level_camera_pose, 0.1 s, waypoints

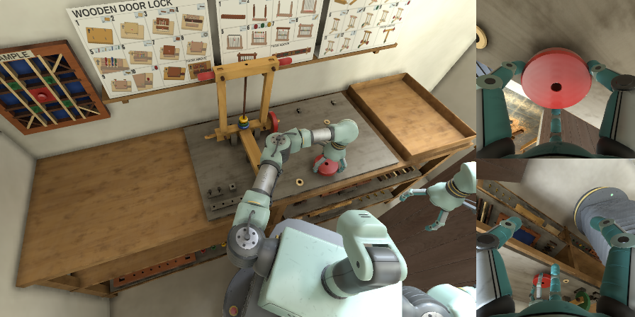R 667 790 329, 0 100 1, -91 0 -41, 118, tips 0 -67 147, 58 33 147, -58 33 147. L 418 918 594, 0 100 0, 3 0 100, 103, tips 0 61 147, 51 -29 147, -51 -29 147. Base. Camera 1780, 1 83 56, 100 -2 0
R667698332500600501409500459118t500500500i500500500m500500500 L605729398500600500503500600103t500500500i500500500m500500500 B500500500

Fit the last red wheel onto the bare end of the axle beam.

R666697332500600501409500459118t500499500i501500500m500501500 L605725398500600501502499600089t500483500i476513498m522513499 B500500499
